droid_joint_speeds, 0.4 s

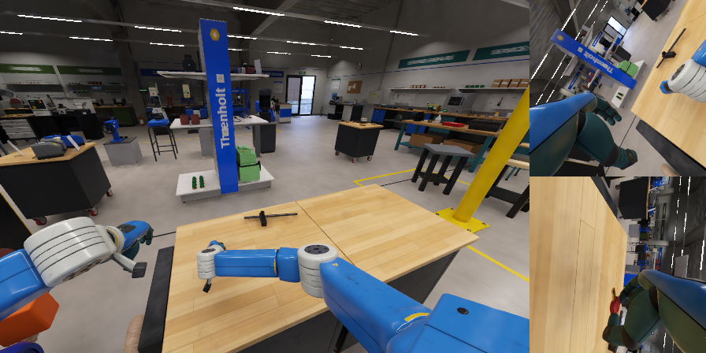R joints 59 18 -73 69 5 -72 35, 697 -51 882, 34 -63 -69, 88 47 1, 12, tips 17 27 106, 18 64 108, 6 44 67. L joints 49 60 -36 131 40 -90 47, 549 175 1119, 24 18 -95, -95 25 -19, 59, tips 15 -12 125, 21 -84 126, 4 -87 125. Torso joints 676. Base. Head -19 26. Camera 141 -27 1498, 85 -29 -44, -32 -95 0

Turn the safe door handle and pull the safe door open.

[-0.17, 0.73, -0.24, 1.18, -0.31, -0.06, -0.02, 0.91, 0.000, 0.000, 0.000, 0.000, 0.000, 0.000, 0.000, 0.000, 0.000, -0.18, 0.12, -0.28, 0.33, -0.61, 0.27, -0.23, 0.38, 0.000, 0.014, 0.001, 0.000, -0.006, 0.000, 0.000, 0.002, 0.000, -0.002, 0.000, 0.000, 0.000, 0.00, 0.00]
